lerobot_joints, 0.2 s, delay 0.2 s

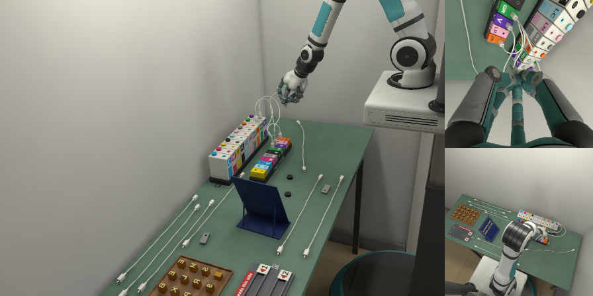R joints 9 22 135 19 -9 -6, 548 -93 1077, 51 -14 -85, 77 -35 53, 5, tips 0 -9 141, 12 -4 149, 8 7 144, -8 7 144, -12 -4 150. Torso joints 866. Base. Camera -80 1467 1775, 46 -75 -48, -87 -48 -10
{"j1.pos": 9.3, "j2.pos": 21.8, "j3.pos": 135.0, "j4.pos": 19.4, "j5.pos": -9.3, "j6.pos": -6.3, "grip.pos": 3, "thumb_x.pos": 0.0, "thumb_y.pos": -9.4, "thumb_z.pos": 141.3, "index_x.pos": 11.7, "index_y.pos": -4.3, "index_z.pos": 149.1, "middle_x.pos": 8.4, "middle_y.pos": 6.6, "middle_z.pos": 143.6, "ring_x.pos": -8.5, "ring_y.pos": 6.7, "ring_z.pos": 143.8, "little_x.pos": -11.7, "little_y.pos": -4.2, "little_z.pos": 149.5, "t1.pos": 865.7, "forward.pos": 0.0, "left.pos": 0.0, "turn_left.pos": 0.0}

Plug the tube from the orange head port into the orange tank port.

{"j1.pos": 3.7, "j2.pos": 35.5, "j3.pos": 126.0, "j4.pos": 24.3, "j5.pos": -28.3, "j6.pos": -6.1, "grip.pos": 0, "thumb_x.pos": 0.0, "thumb_y.pos": -7.0, "thumb_z.pos": 140.3, "index_x.pos": -13.3, "index_y.pos": 4.7, "index_z.pos": 132.1, "middle_x.pos": -2.4, "middle_y.pos": -3.1, "middle_z.pos": 135.3, "ring_x.pos": 2.4, "ring_y.pos": -3.1, "ring_z.pos": 135.5, "little_x.pos": 14.2, "little_y.pos": 4.7, "little_z.pos": 132.1, "t1.pos": 865.7, "forward.pos": -0.1, "left.pos": 0.0, "turn_left.pos": 0.0}
